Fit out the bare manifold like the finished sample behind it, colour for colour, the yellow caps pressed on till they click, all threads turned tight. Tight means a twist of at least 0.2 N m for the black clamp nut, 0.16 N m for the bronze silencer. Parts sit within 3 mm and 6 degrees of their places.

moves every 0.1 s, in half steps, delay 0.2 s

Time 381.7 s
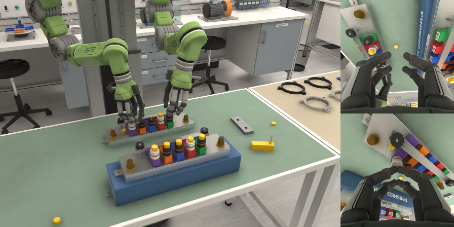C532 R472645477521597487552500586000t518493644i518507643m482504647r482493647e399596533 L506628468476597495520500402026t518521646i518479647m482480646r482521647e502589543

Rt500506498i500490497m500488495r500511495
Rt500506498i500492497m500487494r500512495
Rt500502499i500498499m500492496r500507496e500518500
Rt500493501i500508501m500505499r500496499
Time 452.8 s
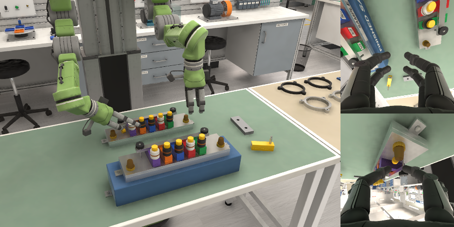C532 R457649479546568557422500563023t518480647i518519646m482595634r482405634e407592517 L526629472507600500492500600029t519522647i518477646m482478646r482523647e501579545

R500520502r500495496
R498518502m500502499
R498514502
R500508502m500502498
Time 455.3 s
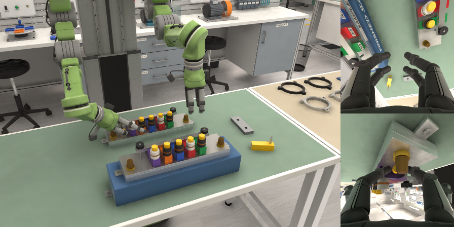C532 R460656482546568557422500563023t518481647i518519646m482603628r482396627e407596518 L526629472507600500492500600029t519522647i518477646m482478646r482523647e501579545

Rt501512496i500497501
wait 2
Rt500504499i500497500
hold
R500502504i501496499
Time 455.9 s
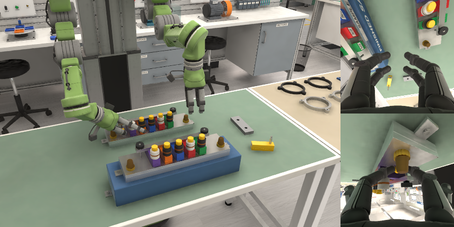C532 R460656482546568557422500563014t519489644i518519647m482603628r482396627e408596518 L526629472507600500492500600029t519522647i518477646m482478646r482523647e501579545

Ri501496499
Rt500503499i501496499
Ri501497500
Ri501497500
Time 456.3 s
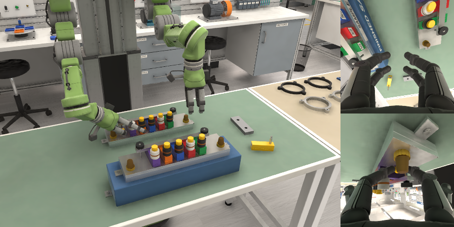C532 R460656482546569557422499563014t519489645i518519647m482603628r482396627e408596518 L526629472507600500492500600029t519522647i518477646m482478646r482523647e501579545

Ri501497500
Ri502497500
Ri502497500
R496500500i502497500
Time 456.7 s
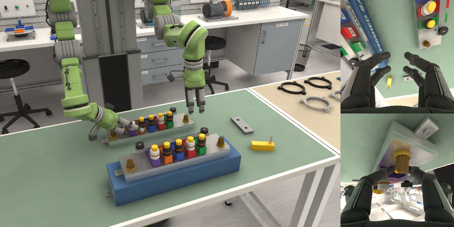C532 R460656482546569557422499563014t519489645i518519647m482603628r482396627e408596518 L526629472507600500492500600029t519522647i518477646m482478646r482523647e501579545

R492500497500500498500i502497500
R487498493i502497499
R485496493t500502499i502497499
R487492493i502496499
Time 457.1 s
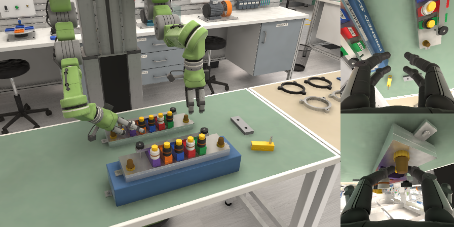C532 R459656482546568557422500563015t519489645i518520648m482603628r482396627e407596518 L526629472507600500492500600029t519522647i518477646m482478646r482523647e501579545

R489488493i503496499
R494478496i503496499
R498466500i503496499
R500462502i503496499
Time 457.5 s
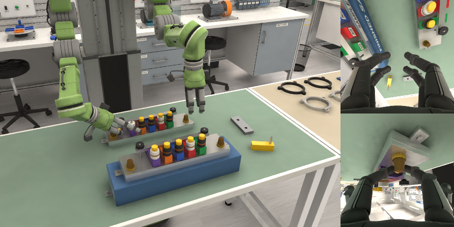C532 R457654479546568557422500563015t519489645i518520648m482603628r482396627e407595517 L526629472507600501492500600029t519522647i518477646m482478646r482523647e501579545

R500462502i503496498
R500470502
R500480502
R500488500
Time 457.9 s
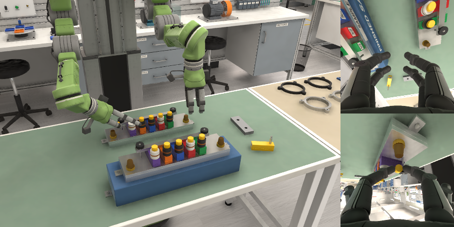C532 R457646479546568556422500563015t519489645i518520648m482603628r482396627e407591517 L526629472507600500492500600029t519522647i518477646m482478646r482523647e501579545

R498494500
hold
hold
hold
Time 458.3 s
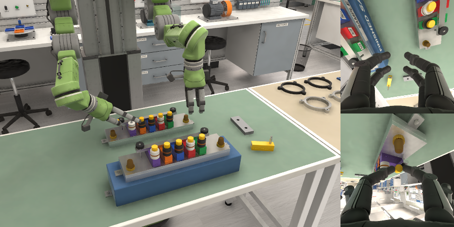C532 R456644479546568557422500563015t519489645i518520647m482603628r482396627e407589517 L526629472507600501492500600029t519522647i518477646m482478646r482523647e501579545

R500482502
R502470496498506502500
R506474471491530513500
R512486443482554521500
R515498427478568530500
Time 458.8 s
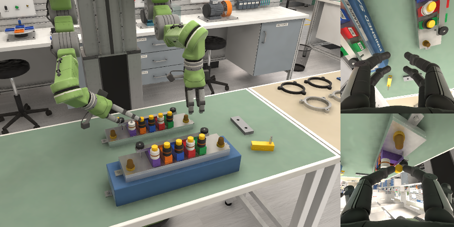C532 R457642479546568556423500563015t519489645i518520647m482603628r482396627e407588518 L526629472507600501492500600029t519522647i518477646m482478646r482523647e501579545

R516504421479574536500
R513506425483576539500
R507508435489576539500
R500508448495576540500
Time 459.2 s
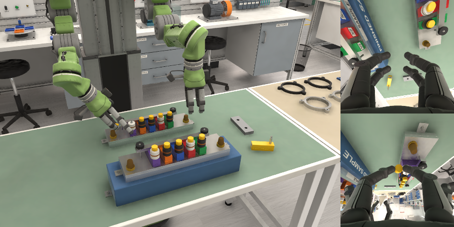C532 R460640463548585522461498592015t519489645i518520647m482603628r482395627e406591523 L526629472507600500492500600029t519522647i518477646m482478646r482523647e501579545

R491508461499576542500
R480508477505576542500
R471510492513574539500
R464510501519574537500
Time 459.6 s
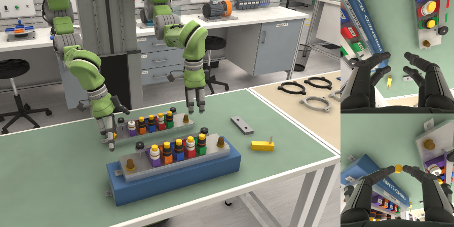C532 R460642451528596499511498599015t519489645i518520647m482603628r482395627e409590520 L526629472507600501492500600029t519522647i518477646m482478646r482523647e501579545

R458510507523574534500
R455510509526574530500
R453510510532576526500
R449512510536576519500
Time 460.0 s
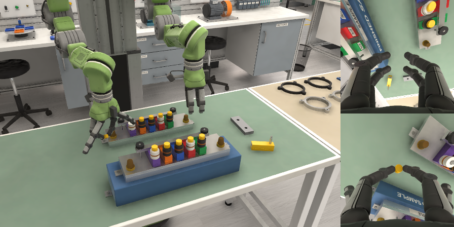C532 R451645450496600505568499573015t519489645i518520647m482603628r482395627e414585513 L526629472507600500492500600029t519522647i518477646m482478646r482523647e501579545

R447514512537574515500e500478442
R447528514539572509500e488496447
R451544516534564505500
R469558512522540502500
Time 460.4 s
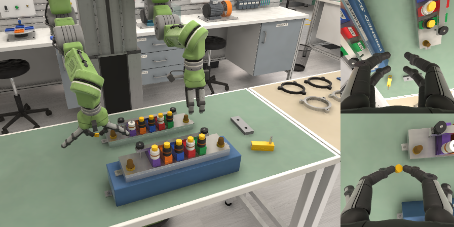C532 R440648453492593535597499525015t519489645i518520647m482603628r482395627e415578501 L526629472507600500492500600029t519522647i518477646m482478646r482523647e501579545

R488564507508516501500
R498550502
R502528502
R502512502
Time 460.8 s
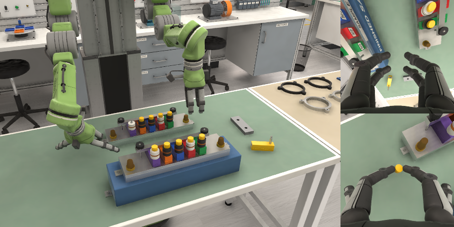C532 R433658455504585552600500493015t519489645i518520647m482603628r482395627e413581493 L526629472507600500492500600029t519522647i518477646m482478646r482523647e501579545

R500506502
hold
hold
hold
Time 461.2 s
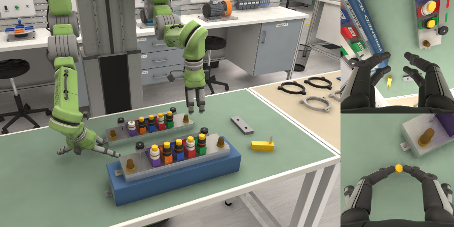C532 R434664455504585552600500492015t519489645i518520647m482603628r482395627e413584493 L526629472507600500492500600029t519522647i518477646m482478646r482523647e501579545

R500506502
R500514502
R498514502
R498510502
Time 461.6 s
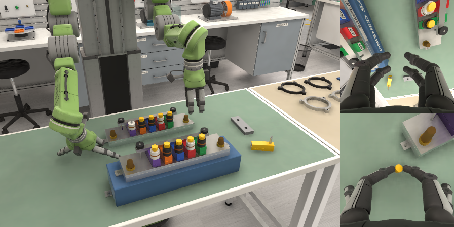C532 R433665455504585552600500493015t519489645i518520647m482603628r482395627e413584493 L526629472507600500492500600029t519522647i518477646m482478646r482523647e501579545

R498508502498500500500
hold
R500500502
hold
